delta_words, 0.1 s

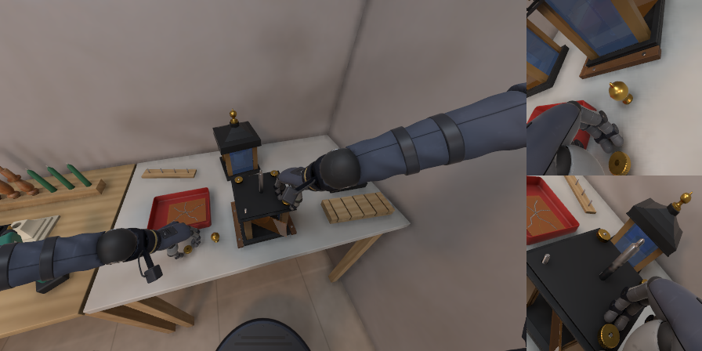R 69 412 313, 0 100 0, -55 0 83, 31, tips 15 24 124, 24 70 125, 6 70 125, -10 40 66, -22 39 59. L -245 576 244, -1 100 2, -63 1 -78, 35, tips 14 -21 124, 24 -71 125, 6 -71 125, -10 -40 66, -22 -39 60. Base. Head 0 45. Camera 590, 0 70 71, 100 0 0

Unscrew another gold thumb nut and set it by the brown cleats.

R left 3 cw 24 close 1t500500500i500500500m500500500r500500500l500500500 L left 1 tipaway 0 close 1t500500500i500500500m500501500r500500500l500500500 B500500500 E500500
